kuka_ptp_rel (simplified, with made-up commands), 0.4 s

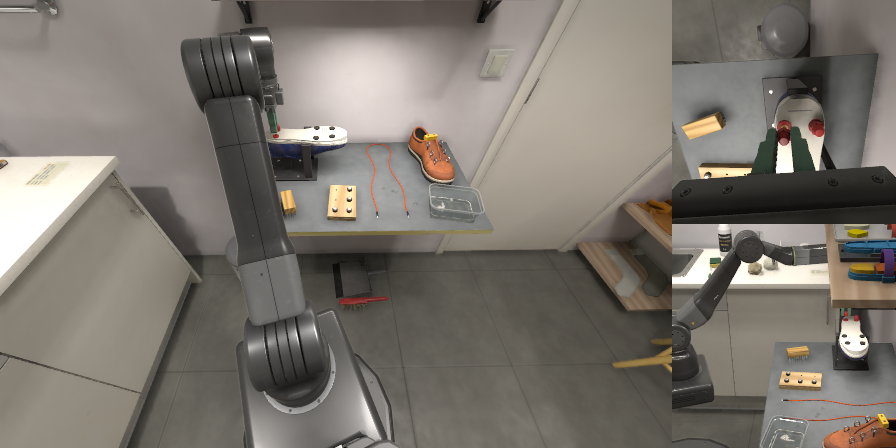R joints 5 51 40 0 90 -77, 713 -127 187, 0 0 -100, 95 -31 0, 15. Torso joints 409. Camera -95 -29 608, 61 -24 -75, -36 -93 0

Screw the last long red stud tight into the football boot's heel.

PTP_REL {A1 0.00, A2 0.34, A3 1.20, A4 0.01, A5 -1.50, A6 0.75}
GRIP(0.0)
